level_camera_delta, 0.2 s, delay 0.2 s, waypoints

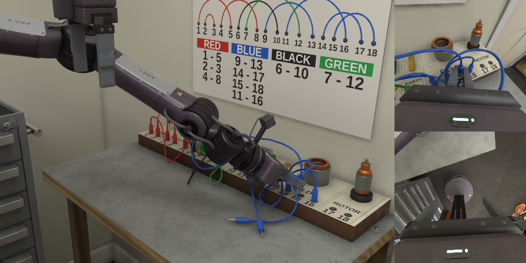R -156 133 633, 0 100 0, 52 0 -85, 110. L 226 435 870, 82 52 23, 27 0 -96, 11. Base. Camera 512, 0 34 94, 100 0 0

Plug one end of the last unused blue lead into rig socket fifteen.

R500500501500500500500 L502501501499499500495
